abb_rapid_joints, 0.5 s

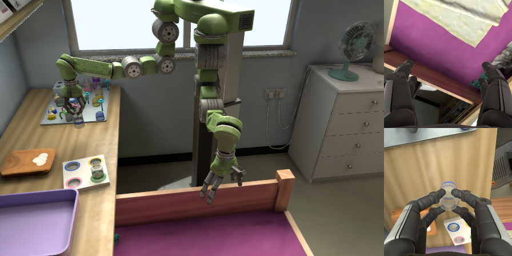R joints 9 3 73 31 128 137 -32, 559 -273 173, 0 -1 -100, -88 48 0, 9, tips 19 -11 146, 18 14 146, -18 14 146, -18 -12 146. L joints 65 -18 85 49 115 154 -123, 253 569 194, 0 0 -100, 99 13 0, 126, tips 18 74 147, 18 -74 147, -18 -74 147, -18 74 147. Torso joints 717. Base. Camera 788 1202 977, -45 -71 -54, -86 52 3
T_ROB_R: MoveAbsJ [8.8,3.4,72.7,31.1,127.8,136.8,-32.1], vmax, fine, tool0;
T_ROB_R: g_MoveTo 9.1;
T_ROB_R: Set_thumb [19.0,-11.2,146.2];
T_ROB_R: Set_index [18.4,13.9,145.6];
T_ROB_R: Set_middle [-18.4,14.0,146.0];
T_ROB_R: Set_ring [-18.4,-12.4,146.1];
T_ROB_L: MoveAbsJ [65.2,-18.1,84.5,48.6,115.1,153.5,-122.6], vmax, fine, tool0;
T_ROB_L: g_MoveTo 126.1;
T_ROB_L: Set_thumb [18.4,74.0,146.6];
T_ROB_L: Set_index [18.4,-74.1,146.5];
T_ROB_L: Set_middle [-18.4,-74.1,146.5];
T_ROB_L: Set_ring [-18.4,74.1,146.5];
Set_torso [717.3];
Set_base [0.0,0.0,0.0];

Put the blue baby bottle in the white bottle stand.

T_ROB_R: MoveAbsJ [-4.8,18.8,57.5,29.1,130.7,133.3,-18.7], vmax, fine, tool0;
T_ROB_R: g_MoveTo 0.0;
T_ROB_R: Set_thumb [18.6,0.1,141.2];
T_ROB_R: Set_index [19.4,-0.8,139.0];
T_ROB_R: Set_middle [-17.4,-1.0,139.9];
T_ROB_R: Set_ring [-17.4,1.5,140.4];
T_ROB_L: MoveAbsJ [65.3,-18.1,84.6,48.6,115.2,153.6,-122.6], vmax, fine, tool0;
